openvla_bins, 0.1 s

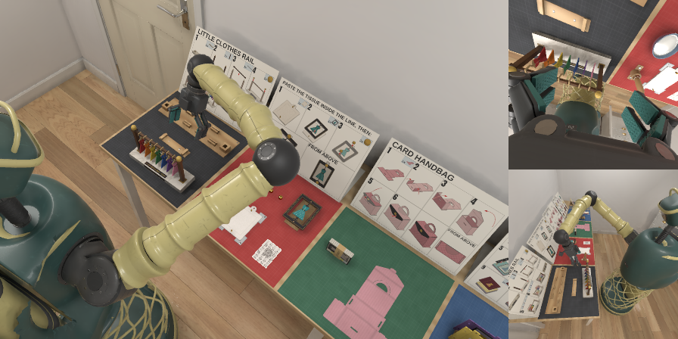R -235 -139 1408, -29 79 55, 80 51 -31, 112. Base. Camera 1310, 4 -57 -82

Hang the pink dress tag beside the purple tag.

129 125 126 127 129 128 254 128 128 128
